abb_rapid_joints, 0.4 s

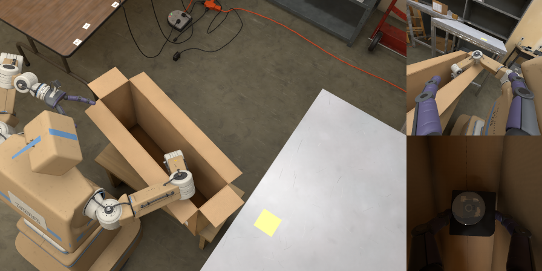R joints 101 33 -124 90 -61 -2 -18, 415 -331 423, -6 -10 -99, -96 27 3, 75, tips 0 -48 146, 0 43 146. L joints 117 34 -29 134 -65 12 -108, 291 12 1007, 18 -95 -27, -89 -27 37, 126, tips 0 75 146, 0 -74 147. Torso joints 162. Camera -148 -763 2411, 40 23 -89, 57 -82 5
T_ROB_R: MoveAbsJ [101.3,33.5,-124.3,90.0,-61.3,-2.2,-17.8], vmax, fine, tool0;
T_ROB_R: g_MoveTo 74.8;
T_ROB_R: Set_thumb [0.0,-48.3,146.0];
T_ROB_R: Set_index [0.0,43.2,146.3];
T_ROB_L: MoveAbsJ [117.1,34.3,-29.4,133.8,-64.8,12.2,-108.3], vmax, fine, tool0;
T_ROB_L: g_MoveTo 126.1;
T_ROB_L: Set_thumb [0.0,74.6,146.0];
T_ROB_L: Set_index [0.0,-74.1,146.5];
Set_torso [161.9];

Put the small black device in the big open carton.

T_ROB_R: MoveAbsJ [100.0,33.4,-124.3,90.6,-60.8,-3.8,-16.2], vmax, fine, tool0;
T_ROB_R: g_MoveTo 59.9;
T_ROB_R: Set_thumb [0.0,-14.2,139.9];
T_ROB_R: Set_index [0.0,-3.8,131.3];
